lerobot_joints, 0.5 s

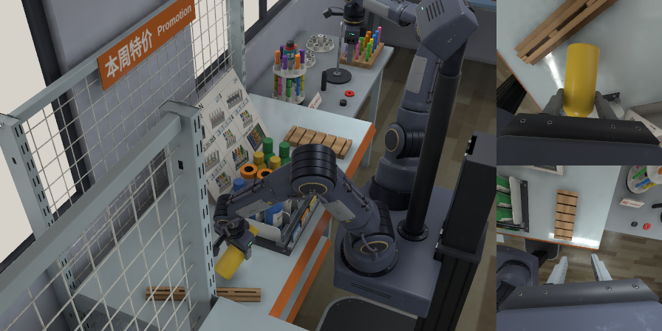R joints 44 -1 18 80 -18 91 -43, 336 -461 343, 0 0 -100, 26 -97 0, 45. L joints 28 21 10 112 -7 43 60, 401 282 84, 5 -30 -95, 96 -24 13, 57. Torso joints 541. Base. Camera -113 1234 1278, 35 -69 -64, -90 -43 -2
{"right_j1.pos": 44.2, "right_j2.pos": -0.5, "right_j3.pos": 18.2, "right_j4.pos": 80.2, "right_j5.pos": -17.7, "right_j6.pos": 91.1, "right_j7.pos": -42.7, "right_grip.pos": 41, "left_j1.pos": 28.1, "left_j2.pos": 21.3, "left_j3.pos": 9.7, "left_j4.pos": 112.2, "left_j5.pos": -7.3, "left_j6.pos": 43.2, "left_j7.pos": 60.2, "left_grip.pos": 52, "t1.pos": 541.1, "forward.pos": 0.0, "left.pos": 0.0, "turn_left.pos": 0.0}

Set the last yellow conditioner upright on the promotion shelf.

{"right_j1.pos": 44.3, "right_j2.pos": -0.6, "right_j3.pos": 18.2, "right_j4.pos": 80.4, "right_j5.pos": -17.7, "right_j6.pos": 90.9, "right_j7.pos": -42.7, "right_grip.pos": 41, "left_j1.pos": 43.2, "left_j2.pos": 25.7, "left_j3.pos": 16.0, "left_j4.pos": 105.8, "left_j5.pos": 15.7, "left_j6.pos": 57.3, "left_j7.pos": 51.3, "left_grip.pos": 43, "t1.pos": 542.1, "forward.pos": 0.0, "left.pos": 0.1, "turn_left.pos": 0.0}
